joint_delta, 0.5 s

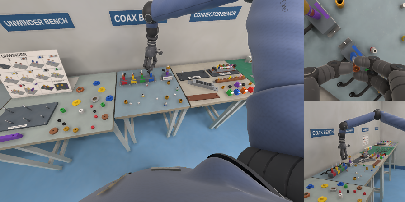R joints 117 25 -123 89 -68 30 17, 840 -139 109, -7 7 -100, -71 69 10, 0, tips 0 -14 158, 15 9 160, -15 9 160. Torso joints 557. Base. Camera 133 -18 568, 63 -12 -77, -18 -98 0

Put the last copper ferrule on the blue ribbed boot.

R475503500503514475504499t500503499i500498499m500497499 B500500500
